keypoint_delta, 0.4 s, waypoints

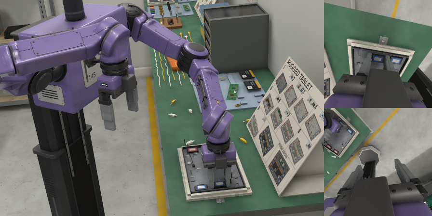R -148 549 1023, 0 100 0, -49 0 -87, 94. L 104 848 1115, 0 100 0, -100 0 -6, 37. Base. Camera 882, -4 46 88, 100 8 0

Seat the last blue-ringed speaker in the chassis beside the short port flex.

R500500500 L500507500504501500495501500 B500500500
